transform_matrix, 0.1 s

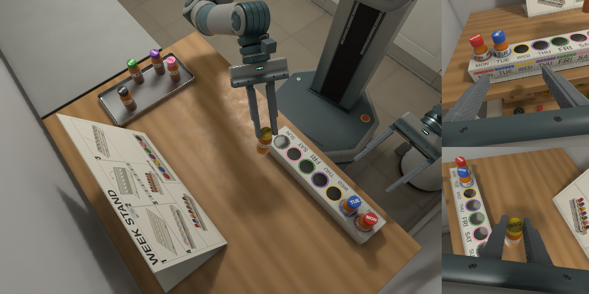R 648 60 172, 46 58 -67, 78 -62 0, 28. L 520 320 65, 87 -24 -44, -26 -96 0, 96. Base. Camera 981 245 835, -31 -33 -89, -65 76 -5
right matrix: 0.417 0.785 0.459 0.648 0.529 -0.620 0.580 0.060 0.740 0.001 -0.673 0.172; gripper: 0.028
left matrix: 0.423 -0.264 0.867 0.520 -0.120 -0.964 -0.236 0.320 0.898 -0.004 -0.439 0.065; gripper: 0.096
base: 0.000 0.000 0.000

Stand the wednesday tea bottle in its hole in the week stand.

right matrix: 0.370 0.836 0.406 0.639 0.564 -0.549 0.617 0.133 0.739 0.001 -0.674 0.172; gripper: 0.012
left matrix: 0.422 -0.265 0.867 0.519 -0.121 -0.964 -0.236 0.321 0.898 -0.005 -0.439 0.065
